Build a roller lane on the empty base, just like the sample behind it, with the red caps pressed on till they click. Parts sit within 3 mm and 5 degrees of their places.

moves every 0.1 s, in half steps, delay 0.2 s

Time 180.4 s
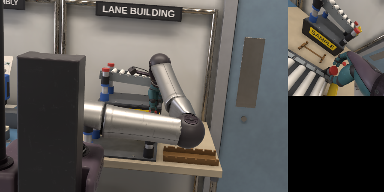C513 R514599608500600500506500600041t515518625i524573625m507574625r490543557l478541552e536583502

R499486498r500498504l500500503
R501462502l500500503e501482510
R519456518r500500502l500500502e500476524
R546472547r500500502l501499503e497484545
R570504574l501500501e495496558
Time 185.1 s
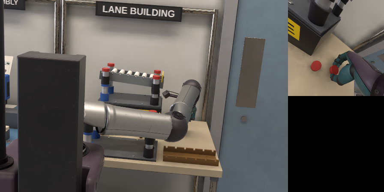C513 R550626645500600500506500600027t515525624i523568625m506567626r491540560l479539555e528590533

R409396468e515456474
R395412462e513466470
R383430456r500501499l500501498e512474471
R374442453e510476472
R370454451
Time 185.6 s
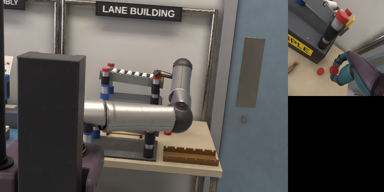C513 R536604641501600500506500600027t515525624i523567625m506567626r490540558l478541553e531580529

R367460451r500501499e507480483
R367464451e504482489
R366466452e500480500
R367466451e497474508
R366468450e493470517
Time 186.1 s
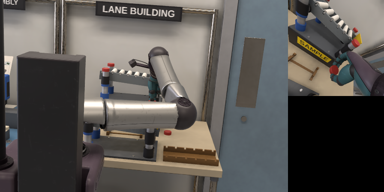C513 R508594630501600501506499600027t515525624i523567625m506567626r490542556l478541551e533575524

R366468450e491466521
R367468451e487462530
R367472451e485462534
R367478451e480460541
R370488451e478466545
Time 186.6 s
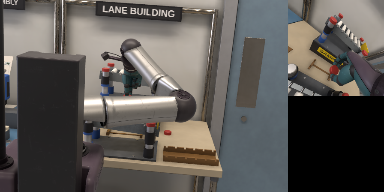C513 R484588622501600500506500600027t515525624i523567625m506567626r490542556l478541551e532570526

R378500455e475470548
R409520465
R443534478
R474532488
hold
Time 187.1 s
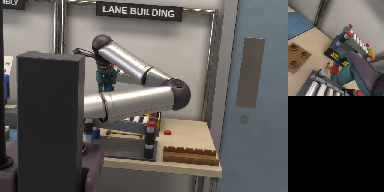C513 R460586613501600500506500600027t515525624i523567625m506567626r490542556l478541551e528563535

hold
hold
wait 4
R500500497
hold
hold
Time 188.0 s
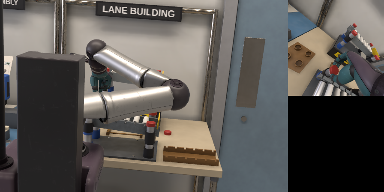C513 R457591612500600500506500600027t515525624i523567625m506567626r490542556l478541551e527564535

R502508496t502523493i499489497m499488495r500501500l500500501
R502518496501500502500t503534487i498484495m499483492
R503526497t503535486i498483494m499482492
R500530497i498483494e503522497
R500530497l500500499e503522497
R500530497e502522499
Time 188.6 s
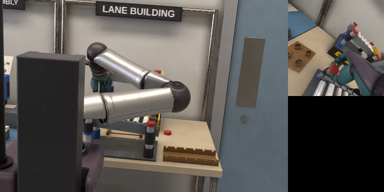C513 R457594612500600501506500600025t515527624i524566625m505566625r490543556l478541552e528567534

R500522497
hold
hold
Rt504535485i497484495
hold
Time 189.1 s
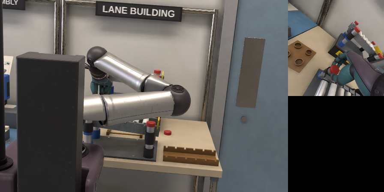C513 R457596611499600502506499600024t515527624i525566624m505566624r490543556l478541551e528569534

hold
R502506499
R502498499
R502488499
R499482498
R499480498
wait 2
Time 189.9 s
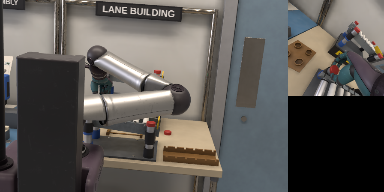C513 R457596611500600500506500600024t515527624i524566625m505566625r490543556l478541551e528568534

hold
hold
R499504498
R499510498e503510500
R500512497e503514500
hold
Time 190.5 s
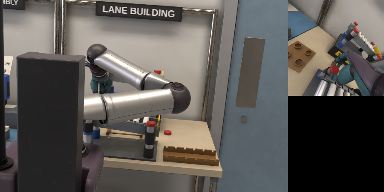C513 R457594611500600501506499600024t515527624i524566625m505566625r490543556l478541551e528567534

R500502497
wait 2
Rt501519495i498492498m500491497
R499498498t500501500i500499500m500499500
Rt500498500i500502500m500502500
Rt500497500i500504500m500504500
R500498497t500491499i500510500m500510500r500499502l500499501
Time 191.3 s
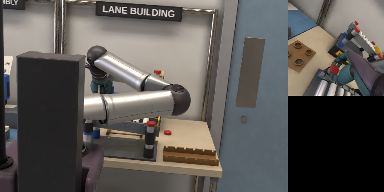C513 R457596612500600501506499600027t515525624i524567625m505567625r490543556l478541551e528568534

Rt500491500i500511500m501510500r500498504l501498505
Rt500494500i500505500m501506500r500499503l501499504
Rt500499500m501501500r500499506l501498504
R499486498t500501500i499498500r500499505l501500504
R502462499r500499505
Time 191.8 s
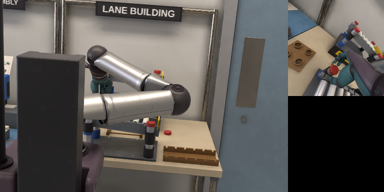C513 R457596611500600501506499600047t515516624i524578625m506577625r490541560l478540555e528568534

R521444500l500501503e502478490
R559442504l500500502e511488470
R599460507r500500501e522510446
R627484509e529530430
R640504511e528544428
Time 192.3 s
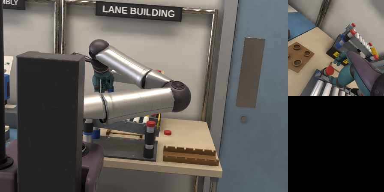C513 R460589612500600501506499600045t515517624i524576625m506576625r490540565l479540559e529565533

R644516516e523544432
R643520521e517544446
R641522531499500498500e511536464
R637522542e506530482
R634524556e502520499
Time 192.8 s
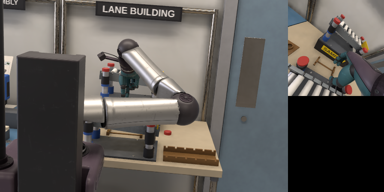C513 R490589616499600500506500600045t515517624i523576625m506576625r490540566l479539560e534574518

R627522567e496516517
R621522575e490510540
R615524583e487506549
R610530584e482508561
R597548578
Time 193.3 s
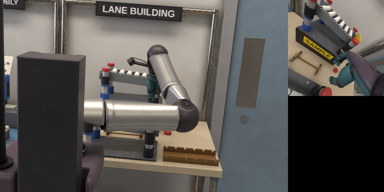C513 R514593627499600499506501600045t515517624i523576625m506576625r490540566l479539560e534577520

R577576561
R551606540e488552523
R527622522e492566507
R509618511e495566497
R500598503e496554490
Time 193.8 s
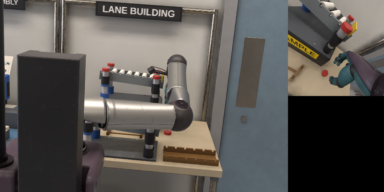C513 R533605641499600499506501600045t515517624i523576625m506576625r490540566l479539560e530581530

R497568500e496540490
R497538497
hold
R497504497
hold
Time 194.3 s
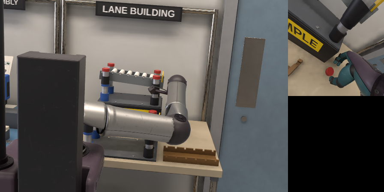C513 R534624643500600500506500600045t515517624i523576625m506576625r490540566l479539560e530591528

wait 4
R497496500
hold
hold
R496512498500500497500
R496526498
R496538498
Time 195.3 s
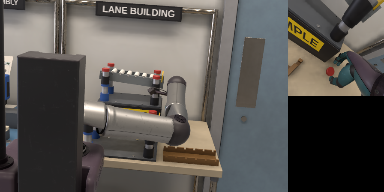C513 R534624643500600500506500600045t515517624i523576625m506576625r490540566l479539560e529591529

R499536498
R499526498
hold
hold
hold
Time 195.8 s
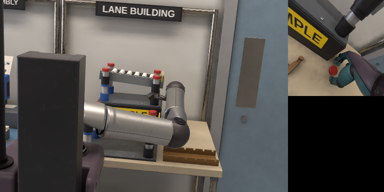C513 R534630643501600500506500600045t515517624i523576625m506576625r490540566l479539560e529594528

hold
Rt500505500i500496500m500495500
hold
Ri500496500m500495500
Rt500503500i500496500m500495500
Rt500503500i500496500m500495500
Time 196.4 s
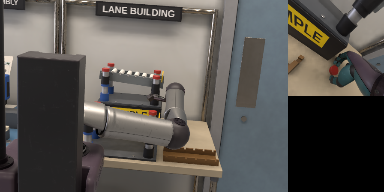C513 R534631643501600500506500600037t515521624i523573625m506572625r490540566l479539560e529594528

Ri500496500m500495500
Rt499503500i500496500m500495500
Rt499499500i500496500m501500500
Ri500496500m500501500
Rt500503500i500500499m500498499
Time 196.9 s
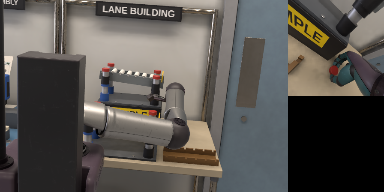C513 R534631643501600500506500600030t515522624i523568625m506567626r490540566l479539560e529594528

Rt501510498i500499499m500494498r500500498l500500499
Rt501513498i500498499m500493498r500500497l501500497
R499494498t501511498i499496500
R499474498r500500497l501500497e500494503
R499446498r500500497l500500498e502478506
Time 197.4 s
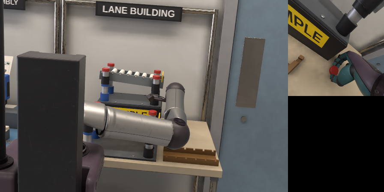C513 R534631643501600500506500600028t515524624i524567625m506566625r491540564l479539558e529594528

R499410498l500500498e504460510
R497382497r500500497l500500498e505442512
R493362495e503432513
R484358488500498500500i500495499r499500497l500501498e504428510
R462370469500494500500t500511498r499501498l500501498e508436493
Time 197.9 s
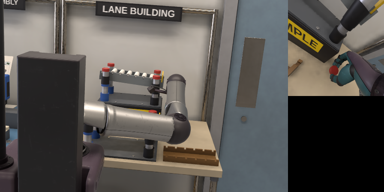C513 R534620643501600500506500600028t515524624i523567626m506566625r491540560l479539555e530589529

R438392448500488500500e513450473
R414422426500484500500r500501499l500501498
R400450412500482500500t501513497i499495498m500493497r500501499
R389468406500480500500t501514497i499494498r500501499l500501499
R386476403500478500500r500501499
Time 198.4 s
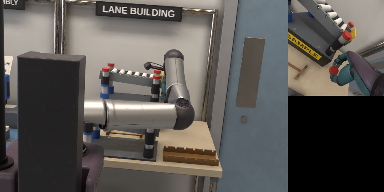C513 R526596636501600500501500600028t515524624i524566626m506566625r490541557l478541552e532577526

R385478401498478501500r500502499
R385478401498478501500
R385478401498478501500
R383478403498478501500
R385478401498478501500
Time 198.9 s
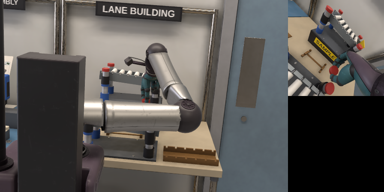C513 R504590617502600501487499599027t515524624i524566625m507566625r490543556l478542551e535575513

R385478401498478501500
R385478401498478501500e502532506
R385478401498478501500e499532517
R383478403498478501500e500524524
R386482403500480500500e498492513
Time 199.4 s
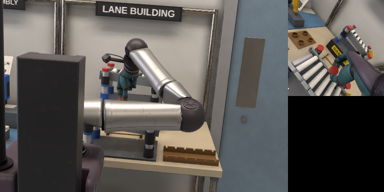C513 R482586598502600501472500596027t515524624i524566625m507566625r490543556l478542551e536572506

R389496406500480500500e499486508
R398514414498482501500e499492508
R426534437498486501500e500510506
R456546461
R480540483498496501500
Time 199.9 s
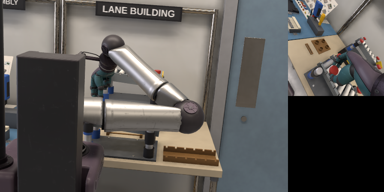C513 R460583579502600501459500591027t515524624i524566625m507566625r490543556l478542551e536574509

hold
hold
hold
hold
hold
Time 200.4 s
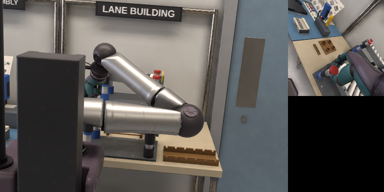C513 R454590574501600501456500590027t515524624i524566625m507566625r490543556l478542551e536577508

hold
hold
R500502500
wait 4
R502508499498500501500t503524493i498490497m499489497r500500501
R502518499498500504500t504535487i498484495m499484494
R502528499t504535486m499483493
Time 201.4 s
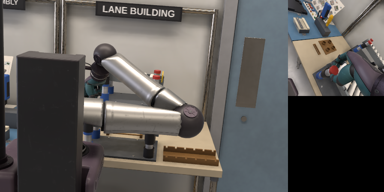C513 R454590575501600500456500590027t515524624i524566625m507566625r490543556l478542551e536577508

R502530499t504536486i498482494m499482493r500500499
R499532498e499530493
R499530498t503532488i497483494m500483493
R499522498t502530489i497484495m500485494
R499520498t502534487i497483494m500484493
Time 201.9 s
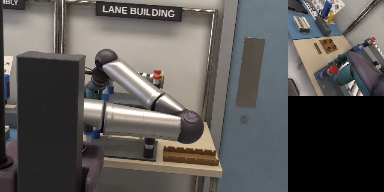C513 R455595574499600500456500590025t517525624i524566625m505565626r490543556l478542551e536581506

Rt503536485i497482494m499484493
Rt503536486m500483493
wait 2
R499508498
R499498498
R499488498
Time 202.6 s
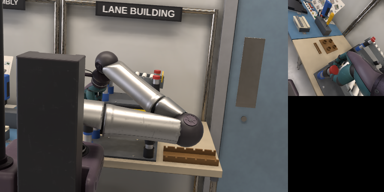C513 R455596575499600500456499590025t516525624i523565625m507564625r490543556l478542551e536583506

R497482497
R497482497
R499484498
hold
hold
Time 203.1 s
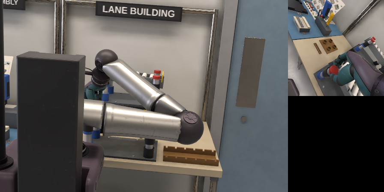C513 R455595575499600500456500590025t516525624i523566625m507564625r490543556l478542551e536581506

Ri498482494m498482491
hold
R497500497
R497510497
R500514497
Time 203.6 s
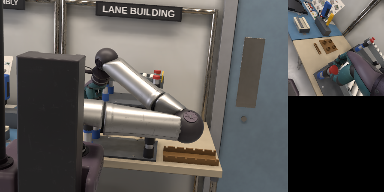C513 R455594575499600500456500590025t516525624i523566625m505564625r490543556l478542551e536581507

R500510497
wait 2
Rt501527491i498486496m500487495
Rt500510498i499495499m500495499
Rt500499500i500501500m500501500
Rt500497500i500503500m500503500
Rt500496500i500505500m500505500
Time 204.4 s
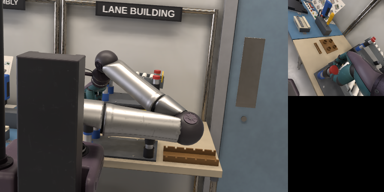C513 R455596574499600500456500590026t516524624i523566625m505564625r490543556l478542551e536582506

Rt499491500i500512500m501513500r500500503l500499504
Rt499493500i500509500m501511500r500499504l500499503
Rt499496500i500505500m501507500r500498507l501498506
Rt499500500r500499504l500499503
Rt500501500r499501503l500500503
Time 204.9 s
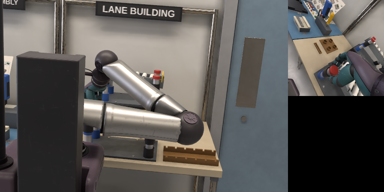C513 R455596574499600500456500590046t516516625i523577625m505576625r490542558l478541554e536582506

R499496498r500500502l500500502
R499484498t500501500r500500502e499494508
R499472498e501486510
R499464498r500499501l501500501e501482513
R499464498r500499501
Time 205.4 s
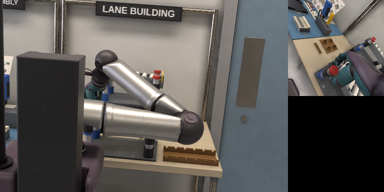C513 R455595574499600500456500590046t515516625i523577625m506577625r490541564l478540558e536581506

R499474498
Rr500499501
Rr500500501
hold
hold
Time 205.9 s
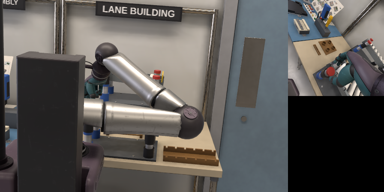C513 R455589574499600500456500590046t515516625i523577625m506577625r490540565l479539559e536578508

Re502482487
Re501448462
Re497410436
R499500498e493390422
R500500500500500500500e483382419
R500500500e474382422
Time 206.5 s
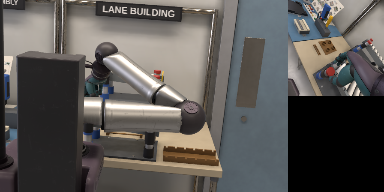C513 R455589574500600499456500590046t515516625i523577625m506577625r490540566l479539559e536571504

Re464382425
Re455386430
Re448388437
Re442394442
Re436398447
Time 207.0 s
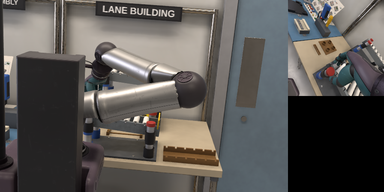C513 R455589574500600499456501590046t515516625i523577625m506577625r490540566l479539559e531547488

Re431404454
Re437420464
hold
hold
hold
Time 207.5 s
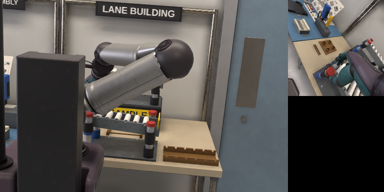C513 R455589574500600499456501590046t515516625i523577625m506577625r490540566l479539559e516525477

hold
hold
hold
Re518520508
Re537546518
Re555570529
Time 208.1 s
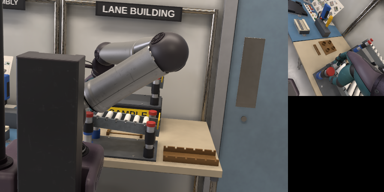C513 R455589574500600499456500590046t515516625i523577625m506577625r490540566l479539559e516524477

Re558582537
Re558588542
Re553592546
Re549594550
R497496500e542590554
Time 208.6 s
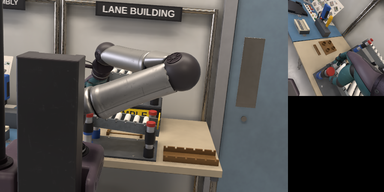C513 R455589574499600499456500590046t515516625i523577625m506577625r490540566l479539559e527540484

R494482502501506502500e524556543
R488468508503512503500
R478468514505524503500
R467480520507534505500
R461498526508542506500
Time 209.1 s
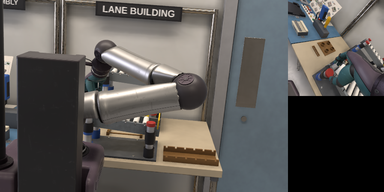C513 R453586576498600501461499592046t515516625i523577625m506577625r490540566l479539559e532549492

R458510528509546508500e460408521
R458518528511548509500e453404531
R457522530511548509500e445402540
R457524530511550512500e434398549
R457526530512550511500e422398560
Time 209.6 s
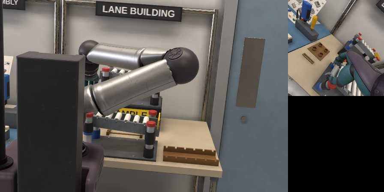C513 R446587581495600507488492599046t515516625i523577625m506577625r490540566l479539559e526535495

R457526530511550509500
R458528528511548509500
R458528528509548511500
R458526528511548509500
R457526530511550509500
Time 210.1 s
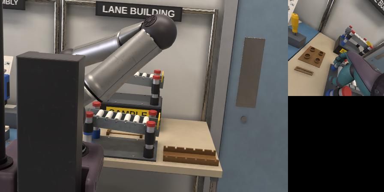C513 R438592587492598516522486596046t515516625i523577625m506577625r490540566l479539559e510514507

R457524530511550509500e375446588
R457522530511550509500e384468593
R458524528511550509500e402490601
R458526528511550509500e414510609
R457530527511548509500e423528615
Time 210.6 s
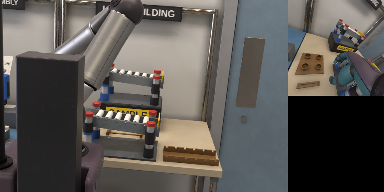C513 R429598594493597525555483582046t515516625i523577625m506577625r490540566l479539559e487501525

R457534527511548509500e428542616
R457542527509548508500e428552616
R460558527509546508500e427566617
R463574524508542506500e426576612
R472578516507532505500e438572594
